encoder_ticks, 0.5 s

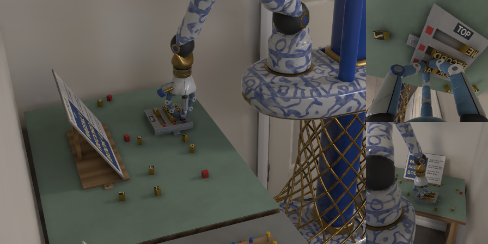R joints -26 42 -37 128 56 23 40, 417 -55 42, 3 -8 -100, -9 -99 8, 13, tips 0 -12 145, 14 5 146, -15 7 146. Torso joints 578. Base. Camera 915 1582 990, -25 -83 -50, -95 32 -5
1747,2525,1631,3510,2680,2310,2505,13,0,-12,145,14,5,146,-15,7,146,578,0,0,2048

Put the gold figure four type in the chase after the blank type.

1695,2562,1584,3481,2634,2353,2577,0,0,-12,145,9,5,144,-11,6,145,578,0,0,2048
